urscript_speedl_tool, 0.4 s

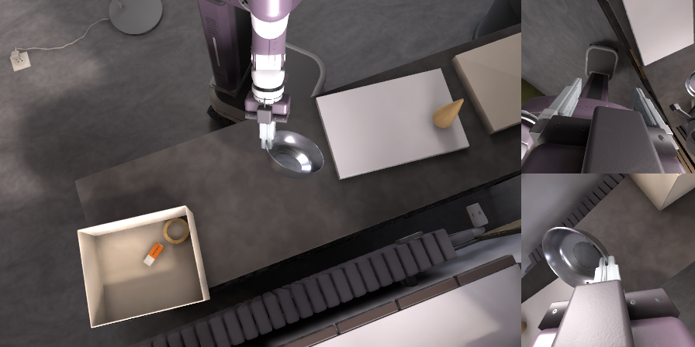R 19 1065 333, 0 79 -61, -98 13 16, 3. L 268 878 692, 0 100 0, -41 0 -91, 94. Camera 1250, 0 97 23, 100 0 0

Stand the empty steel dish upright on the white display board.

speedl(in_tool([-0.182, -0.168, -0.002, 0.22, -0.45, 0.54]), a=5) # right
rq_move(255) # right
speedl(in_tool([0.000, 0.000, 0.000, 0.00, 0.00, 0.00]), a=5) # left
rq_move(0) # left
